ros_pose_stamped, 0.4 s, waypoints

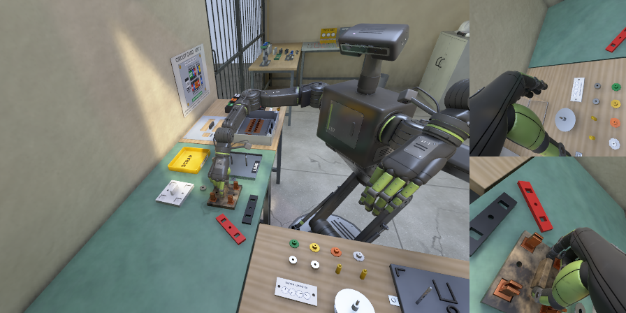R 582 -83 894, 1 0 -100, 61 79 1, 31, tips 15 16 125, 14 79 126, 6 45 63, -10 43 56, -22 42 51. L 336 373 1172, 0 0 -100, -100 0 0, 96, tips 15 12 123, 21 -106 124, 4 -106 125, -13 -107 122, -28 -104 102. Base. Camera 737 584 1537, -25 -78 -58, -93 36 -8
right_pose: {position: {x: 0.5824, y: -0.0826, z: 0.8941}, orientation: {x: 0.320, y: 0.947, z: 0.002, w: 0.005}}
right_gripper: {position: 0.0310}
right_thumb: {thumb_x: 0.0147, thumb_y: 0.0158, thumb_z: 0.1248}
right_index: {index_x: 0.0142, index_y: 0.0791, index_z: 0.1257}
right_middle: {middle_x: 0.0061, middle_y: 0.0446, middle_z: 0.0626}
right_ring: {ring_x: -0.0101, ring_y: 0.0429, ring_z: 0.0557}
right_little: {little_x: -0.0219, little_y: 0.0416, little_z: 0.0513}
left_pose: {position: {x: 0.3364, y: 0.3726, z: 1.1715}, orientation: {x: 0.707, y: -0.707, z: 0.000, w: 0.001}}
left_gripper: {position: 0.0960}
left_thumb: {thumb_x: 0.0151, thumb_y: 0.0120, thumb_z: 0.1231}
left_index: {index_x: 0.0211, index_y: -0.1057, index_z: 0.1242}
left_middle: {middle_x: 0.0040, middle_y: -0.1062, middle_z: 0.1253}
left_ring: {ring_x: -0.0125, ring_y: -0.1069, ring_z: 0.1215}
left_little: {little_x: -0.0281, little_y: -0.1044, little_z: 0.1022}
base: {forward: 0.0000, left: 0.0000, turn_left: 0.000}

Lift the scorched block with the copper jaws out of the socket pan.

right_pose: {position: {x: 0.5819, y: -0.0832, z: 0.9265}, orientation: {x: 0.325, y: 0.946, z: 0.000, w: 0.006}}
right_gripper: {position: 0.0417}
right_thumb: {thumb_x: 0.0156, thumb_y: 0.0079, thumb_z: 0.1245}
right_index: {index_x: 0.0148, index_y: 0.0847, index_z: 0.1253}
right_middle: {middle_x: 0.0061, middle_y: 0.0425, middle_z: 0.0712}
right_ring: {ring_x: -0.0100, ring_y: 0.0400, ring_z: 0.0622}
right_little: {little_x: -0.0210, little_y: 0.0394, little_z: 0.0564}
left_pose: {position: {x: 0.3370, y: 0.3725, z: 1.1713}, orientation: {x: 0.707, y: -0.707, z: 0.000, w: 0.001}}
